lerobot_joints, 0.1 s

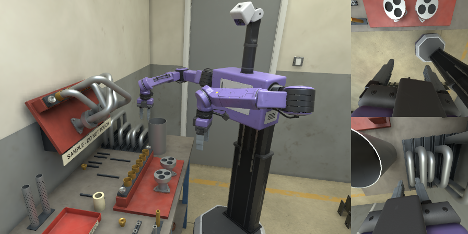R joints 106 103 69 118 -65 -103 2, 372 -479 987, 4 -2 -100, 72 -69 4, 32. L joints 109 35 75 117 -48 -96 48, 404 71 1052, 0 0 -100, -87 -50 0, 81. Torso joints 820. Base. Camera 1061 717 1523, -57 -74 -36, -79 61 2
{"right_j1.pos": 105.9, "right_j2.pos": 103.2, "right_j3.pos": 69.4, "right_j4.pos": 118.0, "right_j5.pos": -65.2, "right_j6.pos": -103.3, "right_j7.pos": 2.0, "right_grip.pos": 34, "left_j1.pos": 109.0, "left_j2.pos": 35.3, "left_j3.pos": 75.4, "left_j4.pos": 117.1, "left_j5.pos": -48.4, "left_j6.pos": -96.0, "left_j7.pos": 47.8, "left_grip.pos": 86, "t1.pos": 820.2, "forward.pos": 0.0, "left.pos": 0.0, "turn_left.pos": 0.0}

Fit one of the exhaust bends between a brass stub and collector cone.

{"right_j1.pos": 103.8, "right_j2.pos": 103.5, "right_j3.pos": 64.2, "right_j4.pos": 116.5, "right_j5.pos": -74.3, "right_j6.pos": -94.0, "right_j7.pos": 1.2, "right_grip.pos": 34, "left_j1.pos": 109.0, "left_j2.pos": 35.3, "left_j3.pos": 75.4, "left_j4.pos": 117.1, "left_j5.pos": -48.4, "left_j6.pos": -96.0, "left_j7.pos": 47.8, "left_grip.pos": 86, "t1.pos": 820.3, "forward.pos": 0.0, "left.pos": 0.0, "turn_left.pos": 0.0}
